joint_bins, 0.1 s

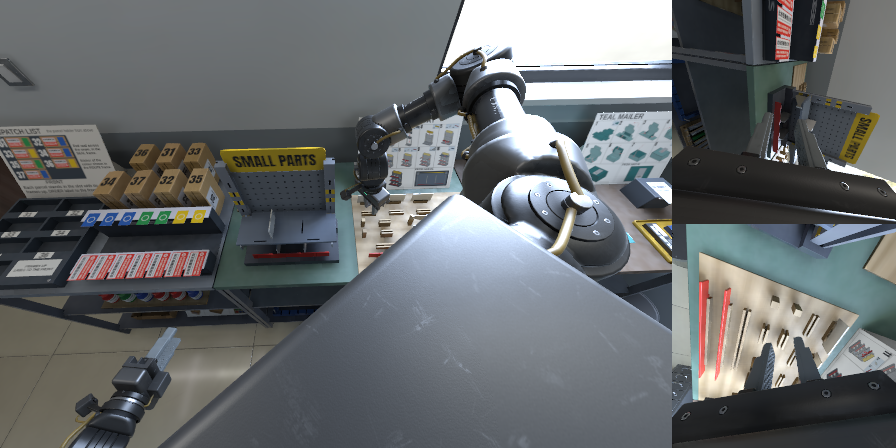R joints 91 60 -125 113 -65 -19 57, 396 -458 171, 1 -17 -99, 100 -8 3, 26. L joints -8 47 -31 123 -11 -19 118, 422 188 187, 67 -61 -42, 22 -37 90, 30. Torso joints 929. Base. Head -41 56. Camera 104 -47 793, 43 -37 -83, -65 -76 0

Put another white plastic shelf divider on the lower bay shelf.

122 131 134 112 127 132 124 61 128 128 128 128 128 128 128 69 129 128 128 128 128 128
